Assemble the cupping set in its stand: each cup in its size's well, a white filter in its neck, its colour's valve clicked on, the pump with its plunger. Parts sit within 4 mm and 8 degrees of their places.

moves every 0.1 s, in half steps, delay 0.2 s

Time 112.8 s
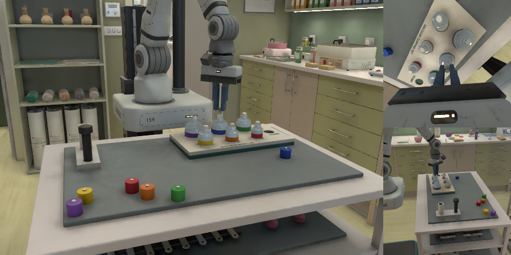C517 R522561493500600500412500547012e483435543

R500516500
R500516500
R500514500
R500510500
hold
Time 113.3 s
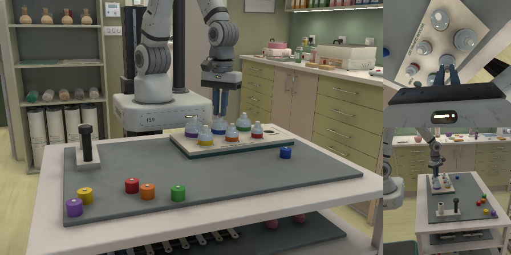C517 R522565493500600500412500547012e485436540

hold
R500500500500500500514
hold
hold
hold
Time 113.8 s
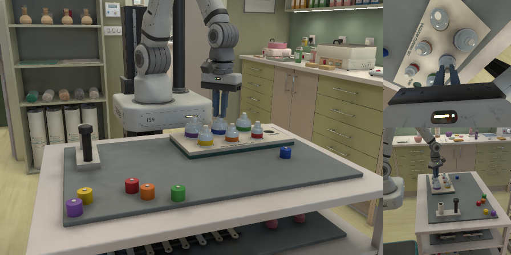C517 R522565493500600500412500547020e485436540

hold
hold
R500488500
R505476497499498498516
R525472479499496498500
R544476462500494500500
